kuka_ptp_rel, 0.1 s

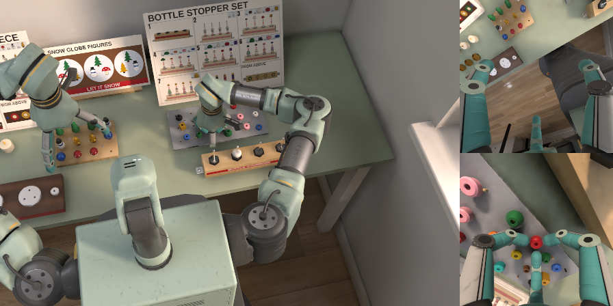R joints 75 40 -90 99 -133 99 99, 496 -204 16, 0 0 -100, -35 94 0, 26, tips 0 -21 133, 18 10 132, -18 11 133. L joints 119 38 -78 117 -103 131 -51, 352 153 375, 0 0 -100, 0 -100 0, 142, tips 0 82 147, 71 -41 147, -71 -41 147. Torso joints 349. Base. Camera -248 -54 1315, 45 -13 -88, -22 -98 3

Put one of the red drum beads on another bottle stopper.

R: GRIP(19.8)
R: SET_thumb({thumb_x 0.0, thumb_y 5.1, thumb_z 0.0})
R: SET_index({index_x -4.3, index_y -2.1, index_z -0.2})
R: SET_middle({middle_x 4.4, middle_y -1.7, middle_z 0.4})
